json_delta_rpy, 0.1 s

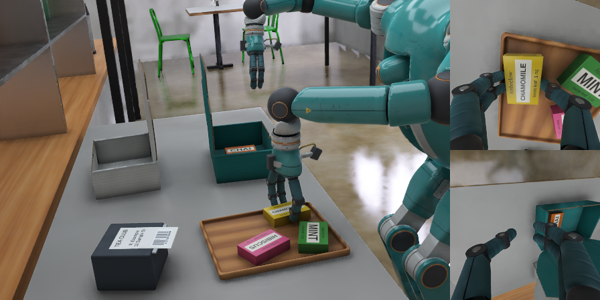R 504 -224 173, 9 27 -96, -3 96 27, 27, tips 0 -23 146, 12 21 147, -12 21 147. L 535 358 30, 2 -2 -100, -23 97 -2, 53, tips 0 32 145, 12 -40 146, -12 -37 147. Base. Camera 731 1331 550, -7 -93 -35, -99 10 -8

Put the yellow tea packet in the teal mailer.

{"left": {"position": {"x": -1.0, "y": -1.1, "z": 22.0}, "grip": 0.30}}
